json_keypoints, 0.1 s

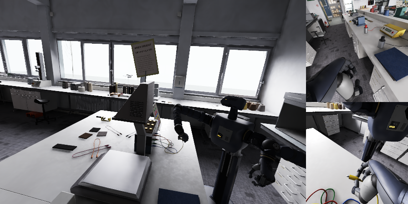R 384 -247 107, -8 -45 -89, -93 36 -11, 1, tips 18 35 106, 20 57 107, 7 45 63, -10 43 56, -22 42 51. L 460 363 221, 31 -37 -88, -64 -76 10, 7, tips 17 -31 106, 18 -63 108, 7 -44 74, -10 -40 66, -21 -39 60. Base. Camera 1225 568 761, -50 -83 -25, -87 49 7
{"right": {"points": [393.3, -192.6, 213.6, 394.0, -250.7, 108.1, 374.4, -243.1, 105.9], "thumb": [18.0, 34.8, 105.6], "index": [19.8, 57.0, 107.3], "middle": [6.8, 44.7, 62.8], "ring": [-10.1, 42.7, 56.1], "little": [-21.8, 41.7, 51.4]}, "left": {"points": [423.1, 406.9, 326.7, 451.0, 352.1, 222.8, 468.6, 373.1, 220.0], "thumb": [16.8, -31.0, 105.9], "index": [17.6, -63.2, 108.2], "middle": [6.6, -43.8, 73.8], "ring": [-10.2, -39.9, 65.9], "little": [-21.1, -39.4, 59.6]}, "base": [0.0, 0.0, 0.000]}

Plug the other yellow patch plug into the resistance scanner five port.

{"right": {"points": [397.5, -231.0, 215.9, 416.6, -288.0, 111.5, 396.9, -286.2, 108.8], "thumb": [19.0, 43.3, 101.6], "index": [20.6, 48.6, 103.2], "middle": [6.8, 44.7, 63.1], "ring": [-10.3, 43.0, 55.8], "little": [-21.6, 41.7, 50.9]}, "left": {"points": [422.9, 406.9, 326.9, 450.8, 352.0, 223.0, 468.4, 373.1, 220.2], "thumb": [16.9, -31.1, 105.9], "index": [17.4, -63.1, 108.1], "middle": [6.6, -43.9, 74.0], "ring": [-10.3, -39.8, 65.8], "little": [-20.8, -39.5, 59.7]}}
